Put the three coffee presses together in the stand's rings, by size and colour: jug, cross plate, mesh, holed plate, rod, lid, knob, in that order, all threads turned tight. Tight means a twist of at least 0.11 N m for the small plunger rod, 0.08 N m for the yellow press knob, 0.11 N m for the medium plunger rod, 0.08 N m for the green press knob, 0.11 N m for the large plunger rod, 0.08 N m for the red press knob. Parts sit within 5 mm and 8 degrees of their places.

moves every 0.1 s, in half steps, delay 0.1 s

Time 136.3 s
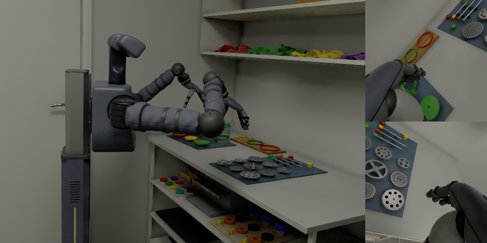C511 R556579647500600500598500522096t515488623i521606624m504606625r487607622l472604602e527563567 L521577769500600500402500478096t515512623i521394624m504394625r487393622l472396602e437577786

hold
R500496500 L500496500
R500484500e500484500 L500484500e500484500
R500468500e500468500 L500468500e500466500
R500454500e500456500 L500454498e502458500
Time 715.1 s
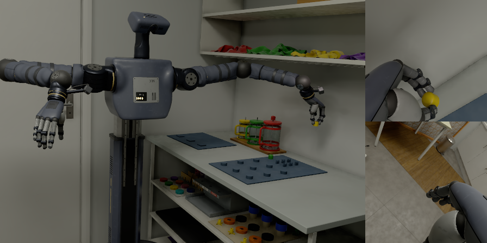C511 R397583561500600500497500400096t515488623i521606624m504606625r487607622l472604602e329531630 L671582720500600500412500453018t515469624i524436625m506436625r490457556l478458551e579522747

Le498532511
L500500502e500530508
Le499526506
hold
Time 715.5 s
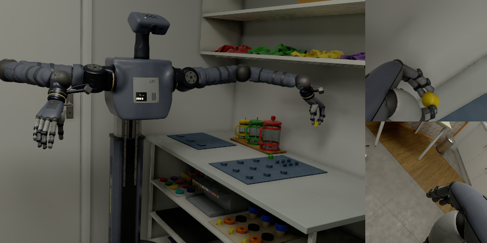C511 R397583561500600500497500400096t515488623i521606624m504606625r487607622l472604602e329531630 L671582720500600500412500453018t515469624i524436625m506436625r490457556l478458551e579527749

Le502520501
hold
L500500498e500512502
Le500512502
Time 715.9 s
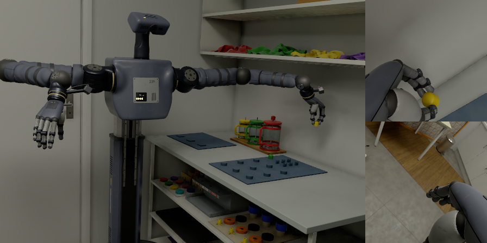C511 R397583561500600500496500400096t515488623i521606624m504606625r487607622l472604602e329531630 L671582720500600500412500453018t515469624i524436625m506436625r490457556l478458551e579531749

hold
Le500508502
hold
hold
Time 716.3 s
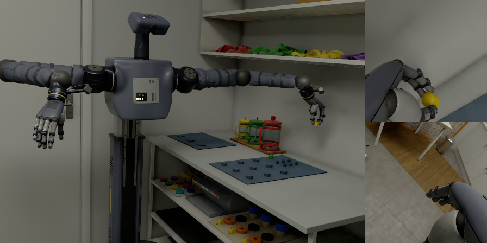C511 R397583561500600500496500400096t515488623i521606624m504606625r487607622l472604602e329531630 L671582720500600500412500453018t515469624i524436625m506436625r490457556l478458551e579533749

hold
B496500500
B483500501
B468500503
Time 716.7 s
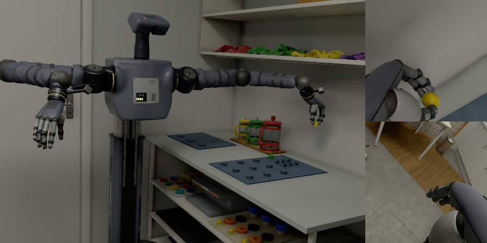C511 R396583562500600501497501400096t515488623i521606624m504606625r487607622l472604602e329532630 L671582721500600500412500453018t515469624i524436625m506436625r490457556l478458551e579533750

B456500504
B453500505
B459500504
B472500503
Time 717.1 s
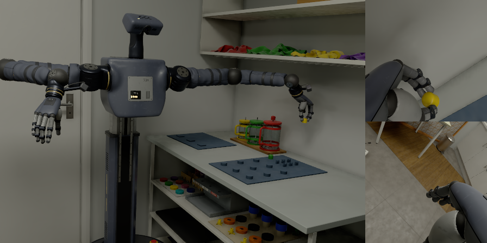C511 R388582579500600500498500400096t515488623i521606624m504606625r487607622l472604602e321532644 L661581741500600500412500452018t515469624i524436625m506436625r490457556l478458551e570534766

B489500502
B499500507
Lt500488496i499506498m500506497 B502500517
B501500529
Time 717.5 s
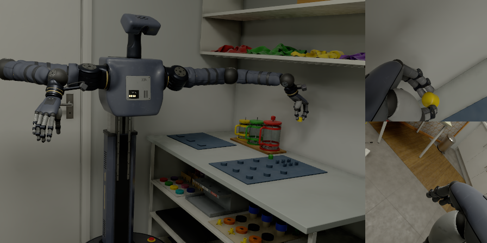C511 R389583581500600500499500400096t515488623i521606624m504606625r487607622l472604602e319532649 L659582748500600500413500451018t515469624i524436625m506436625r490457556l478458551e566533774

R499496506 L498498511 B500500540
L498498509 B499500549
R502500500 L499500504 B500500558
B500500565
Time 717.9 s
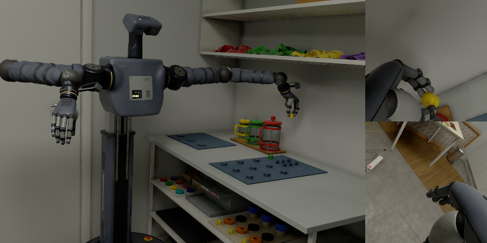C511 R408582577500600500512500401096t515488623i521606624m504606625r487607622l472604602e328532636 L654582777500600500420500440018t514469624i524437625m506436624r490457556l478458551e559533788

B500500570
R500498502 Lt502488497 B500500574
B500500577
L499498502 B500500578
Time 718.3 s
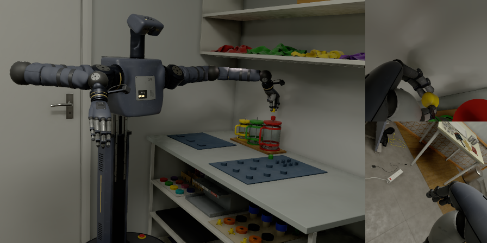C511 R440583574500600500533500406096t515488623i521606624m504606625r487607622l472604602e349532615 L637582823500600500435500424018t514469624i524436625m506436624r490457556l478458551e543533813

R502500500 B500500577
B500500574
L500500500 B500500570
R498500499 B500500563
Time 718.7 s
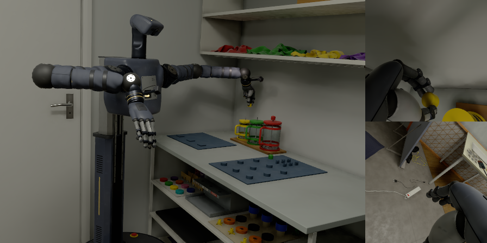C511 R475583579500600500554500416096t515488623i521606624m504606625r487607622l472604602e377532597 L608582867500600500454500411018t514469624i524436625m506436624r490457556l478458551e519533835

B500500556
B500500547
R498502499 L501498496 B500500537
B500500526
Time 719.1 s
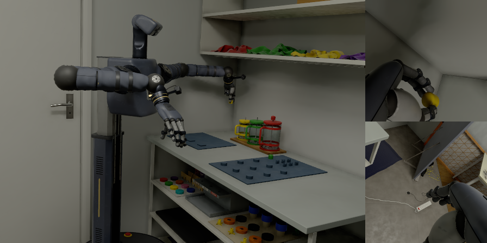C511 R497583587500600500567500426096t515488623i521606624m504606625r487607622l472604602e399532589 L583582893500600500469500405018t514469624i524436625m506436624r490457556l478458551e498533848

R498500499 B500500515
R498500499 L503500497
hold
hold
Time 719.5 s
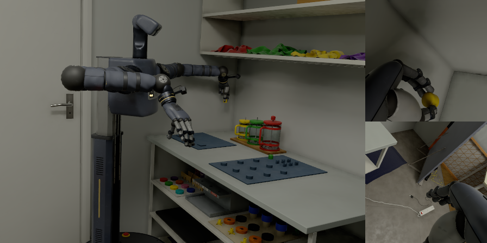C511 R502583590500600500570500428096t515488623i521606624m504606625r487607622l472604602e406532588 L576582898500600500473500404018t514469624i524436625m506436624r490457556l478458551e491533851

hold
hold
hold
L508504484500498500500
L520508464500494500500
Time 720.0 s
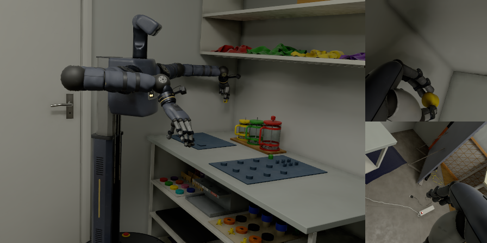C511 R502583589500600500570500428096t515488623i521606624m504606625r487607622l472604602e406532588 L577582898500600500473500404018t514469624i524436625m506436624r490457556l478458551e492534851

L532514445500490500500
L539518431500488500500
L545522419500488500500
L549522412500486500500
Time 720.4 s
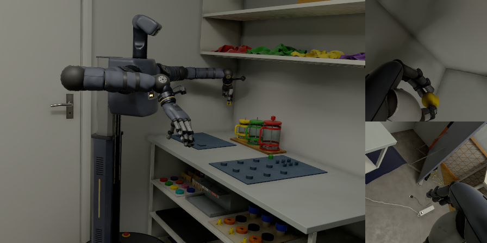C511 R502583589500600500570500428096t515488623i521606624m504606625r487607622l472604602e406532588 L583585887500600500479500402018t514469624i524436625m506436624r490457556l478458551e498539849

L551522410500486500500
L549522412500486500500
L543520422500488500500
L536518434500490500500
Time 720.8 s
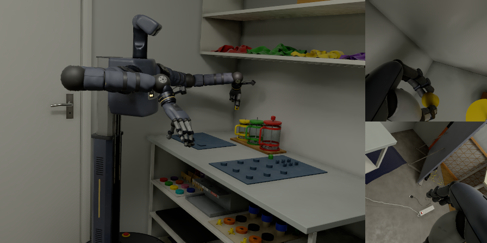C511 R502583589500600500570500428096t515488623i521606624m504606625r487607622l472604602e406532588 L594589868500600500490500401018t514469624i524436625m506436624r490457556l478458551e511550842

L526514453500492500500
L519510467500494500500
L510504483
hold
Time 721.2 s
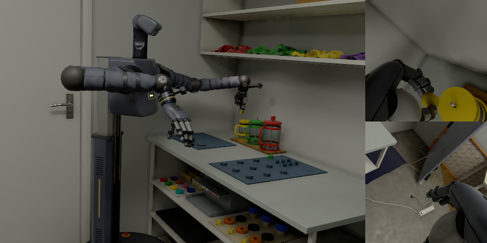C511 R502583589500600500570500428096t515488623i521606624m504606625r487607622l472604602e406532588 L601593857500600500496500400018t514469624i524436625m506436624r490457556l478458551e519555835

hold
L498500500
L502500500
L517506492500500502500
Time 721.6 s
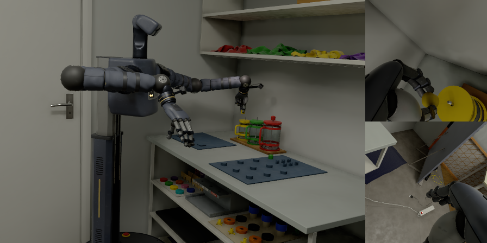C511 R502583589500600500570500428096t515488623i521606624m504606625r487607622l472604602e406532588 L601593856500600500496500400018t514469624i524436625m506436624r490457556l478458551e520555834

L530512487503500503500t503488496
L526518488503500503500
L513520493
hold
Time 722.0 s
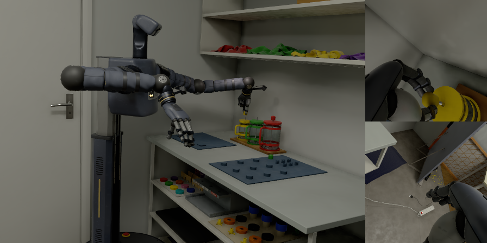C511 R502583589500600500570500428096t515488623i521606624m504606625r487607622l472604602e406532588 L606595854498600501496501400018t516469624i524436625m506436624r490457556l478458551e525556829

L499504502
L499500502
Lt500488497
hold
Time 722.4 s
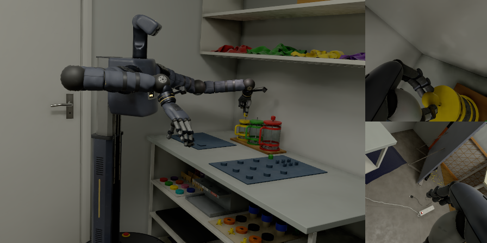C511 R502583589500600500570500428096t515488623i521606624m504606625r487607622l472604602e406532588 L606597854498600501496501400018t516469624i524436625m506436624r490457556l478458551e525557829

L502502500
L502506500
L501508498
L500510498
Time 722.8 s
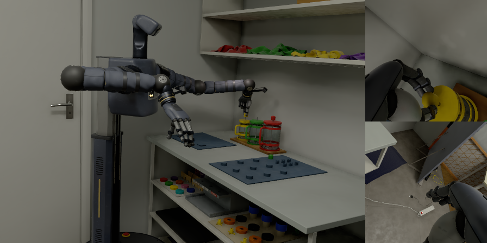C511 R502583589500600500570500428096t515488623i521606624m504606625r487607622l472604602e406532588 L606597854498600501496501400018t515469624i524436625m506436624r490457556l478458551e525557828

L500510500
L500510500
hold
hold
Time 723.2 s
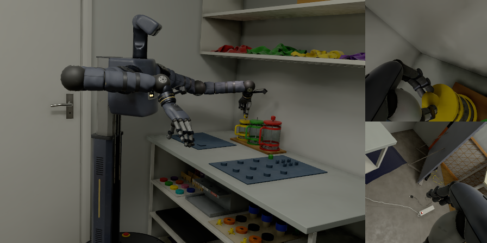C511 R502583589500600500570500428096t515488623i521606624m504606625r487607622l472604602e406532588 L606599854498600501496501400018t515469624i524436625m506436624r490457556l478458551e525558828

hold
L500502500500506500500
L500504500498538500500
L500504502499574502500
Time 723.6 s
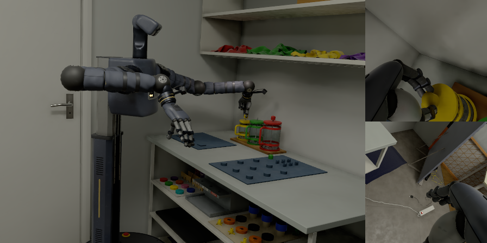C511 R502583589500600500570500428096t515488623i521606624m504606625r487607622l472604602e406532588 L606600853498600501491501400018t515469624i524436625m506436624r490457556l478458551e525558829

L498504500499590502500
L500504500496594501500
L500506500496594501500
L500506498498594500500
